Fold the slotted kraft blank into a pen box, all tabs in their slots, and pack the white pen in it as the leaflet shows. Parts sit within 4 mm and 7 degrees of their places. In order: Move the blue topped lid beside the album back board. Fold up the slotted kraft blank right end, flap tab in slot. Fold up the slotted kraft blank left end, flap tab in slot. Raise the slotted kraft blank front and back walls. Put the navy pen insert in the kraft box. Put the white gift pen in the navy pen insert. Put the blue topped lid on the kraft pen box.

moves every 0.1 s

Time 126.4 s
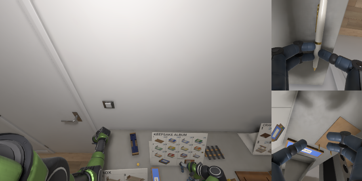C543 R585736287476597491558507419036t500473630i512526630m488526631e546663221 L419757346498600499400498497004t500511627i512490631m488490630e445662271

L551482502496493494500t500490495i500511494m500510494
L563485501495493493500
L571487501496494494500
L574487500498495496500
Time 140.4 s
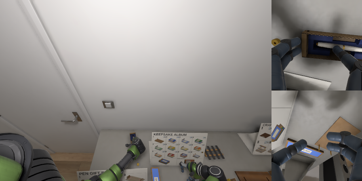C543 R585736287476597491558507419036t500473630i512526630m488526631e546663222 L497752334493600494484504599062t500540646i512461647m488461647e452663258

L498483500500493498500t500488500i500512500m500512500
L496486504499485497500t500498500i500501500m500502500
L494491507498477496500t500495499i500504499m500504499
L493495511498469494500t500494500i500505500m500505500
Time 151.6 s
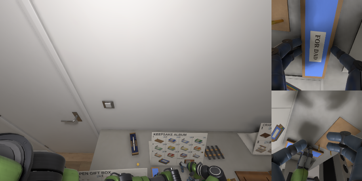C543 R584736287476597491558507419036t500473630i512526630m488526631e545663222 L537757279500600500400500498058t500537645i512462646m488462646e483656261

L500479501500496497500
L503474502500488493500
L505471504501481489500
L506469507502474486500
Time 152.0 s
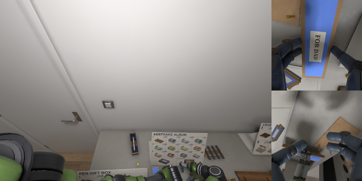C543 R584736287476597491558507419036t500473630i512526630m488526631e545663222 L538749280507600501401507487058t500537645i512463646m488462646e475659260

L507469509503470485500
L505472512503467486500
L503476515502466488500
L498482520500465492500
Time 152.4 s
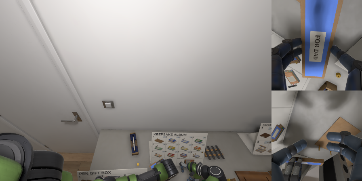C543 R585736287476597491558507419036t500473630i512526630m488526631e545663222 L541739284521597510416524452058t500537645i512463646m488462646e465662259

L493489525497464496500
L483497530493464500500
L474503533490465501500
L462506534489466501500
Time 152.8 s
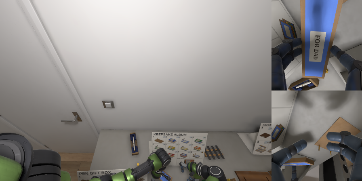C543 R584736287476597491558507419036t500473630i512526630m488526631e545663222 L537737294518597513444521420058t500537645i512463646m488462646e462662260

L451505532490467499500
L442501528494469498500
L437496523498470497500
L434491519503471496500
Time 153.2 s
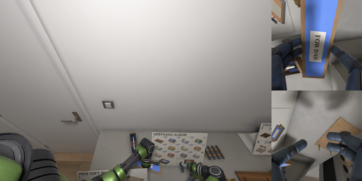C543 R584736287476597491558507419036t500473630i512526630m488526631e545663221 L518737304516598510479513403058t500537645i512463646m488462646e452664257

L434488517506471496500
L435486517508470498500
L438486519509469500500
L446489523508467501500
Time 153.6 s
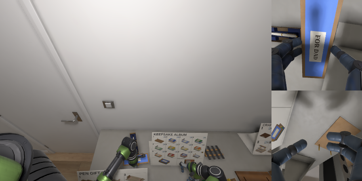C543 R585736287476597491558507419036t500473630i512526630m488526631e546663222 L496733312514596522516520403058t500537645i512463646m488463646e442663243

L454492527505465501500
L466497532501464501500
L476501535498463500500
L486506538496463499500
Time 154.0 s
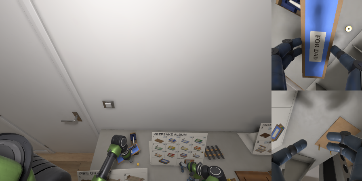C543 R585736287476597491558507419036t500473630i512526630m488526631e546663222 L482731322502596528554522419058t500537645i512463646m488463646e443663240

L492509539494464497500
L497512540492464495500
L499513541492465494500
L500515540492465493500
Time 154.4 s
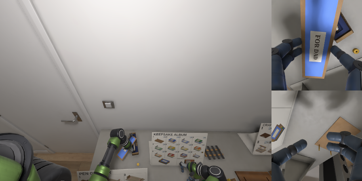C543 R585736287476597491558507419036t500473630i512526630m488526631e546663222 L480736336497598519585513448058t500537645i512463646m488463646e447664252

L499515538492465493500
L495515535493465493500
L489514532493465494500
L482512527493466496500
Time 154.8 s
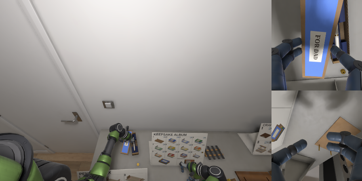C543 R585736287476597491558507419036t500473630i512526630m488526631e545663221 L479741348499600508599502487058t500537645i512463646m488463646e449663264

L478510522493469498500
L482506513495479499500
L490503506
hold
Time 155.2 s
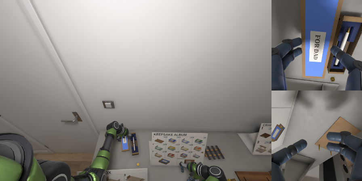C543 R585736287476597491558507419036t500473630i512526630m488526631e546663221 L473744354500600500599500516058t500537645i512463646m488463646e449662269

hold
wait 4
L500499499
hold
hold
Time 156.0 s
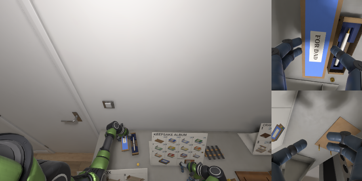C543 R585736287476597491558507419036t500473630i512526630m488526631e546663221 L473744354500600500599500516058t500537645i512463646m488463646e449662269

L518501498499499495500t500492499i500507499m500507500
L535503496498499489500m500506500
L546505495498499485500t500493499i500506499
L545506494498499486500
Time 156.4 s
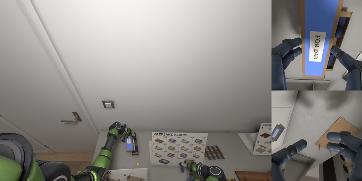C543 R585736287476597491558507419036t500473630i512526630m488526631e546663221 L484745353512599498598489517058t500538645i512462646m488462647e449662271

L533506494499499489500
L521507495t500494499m500506499
L510507496500500497500
L506507496
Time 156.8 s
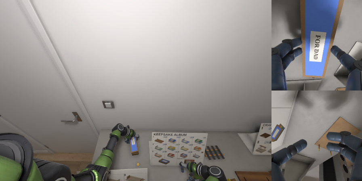C543 R585736287476597491558507419036t500473630i512526630m488526631e545663221 L492748352519598498597482518058t500538645i512463646m488463647e451662272

L504506496500500499500i500505500m500505500
L505504495
L505502495500500500500
L506501494500500502500
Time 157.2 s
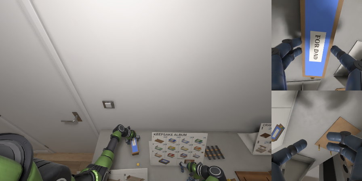C543 R585736287476597491558507419036t500473630i512526630m488526631e546663221 L494750350519598497597482518059t500538645i512462647m488462647e451662272

L506502495499501508500
L506503497498501513500
L504504499499501514500
L502505499500500511500
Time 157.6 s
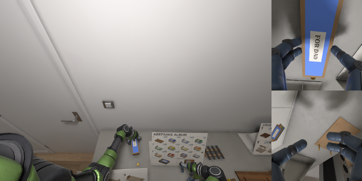C543 R585736287476597491558507419036t500473630i512526630m488526631e545663221 L495751350506600496598495517059t500538645i512462647m488462647e453661273

L501507497502500507500
L500507497504500504500
L499505497504500502500
hold
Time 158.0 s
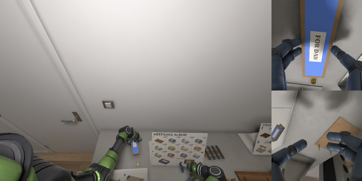C543 R585736287476597491558507419036t500473630i512526630m488526631e545663221 L495753349501600499599500517059t500538645i512462647m488462647e453661272

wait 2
L500501499
hold
Lt500497500i500503500m500503500
Lt500501500i500501500m500501500
Lt500502500i500498500m500498500
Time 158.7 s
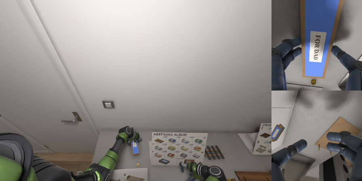C543 R585736287476597491558507419036t500473630i512526630m488526631e546663222 L495753349500600500599500517060t500539645i512462647m488462647e454662272

Lt500503500i500497500m500497500
L500499499t500503500i500496500m500496500
Lt500507500i500493500m500493500
hold
